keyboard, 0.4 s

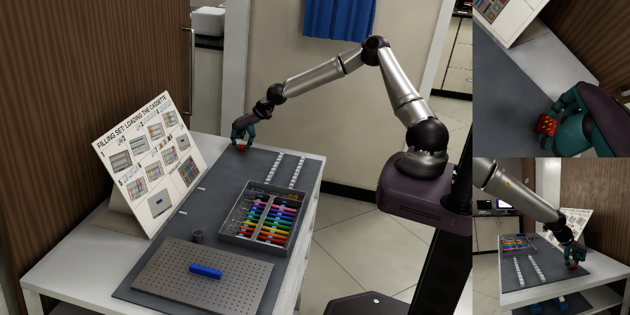R 57 755 1466, 0 100 0, -99 0 10, 14, tips 15 26 124, 15 66 125, 6 44 70, -10 41 62, -21 40 56. Base. Camera 1646, 2 48 88, 100 -5 0

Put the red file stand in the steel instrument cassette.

> d9 r32 s49 i1 e2 j1 x14 middle 0 0 -3 ring 0 0 -3 little -1 0 -3
